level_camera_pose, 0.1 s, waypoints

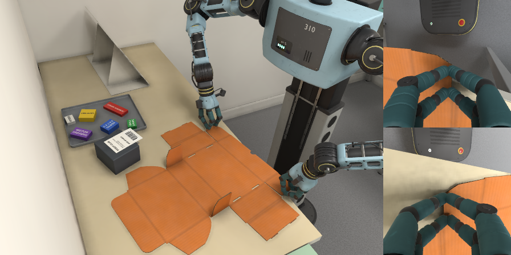R 111 837 1004, 20 94 -27, 57 -33 -75, 0, tips 19 -5 130, 19 5 130, -19 5 129, -19 -5 129. L 352 835 683, -20 94 27, 57 34 -75, 0, tips 18 7 131, 19 -4 129, -19 -4 129, -19 7 130. Base. Camera 858, 2 65 76, 100 -3 0
R528709501520594473557467425000t500500500i500500500m500500500r500500500 L588709421480594527557534425000t500500500i500500500m500500500r500500500 B500500500

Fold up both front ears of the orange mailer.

R529706500521594472556466425000t500519490i500479487m500478487r500522487 L587706422479594528556535425000t500479490i500520487m500521487r500476485 B500500501
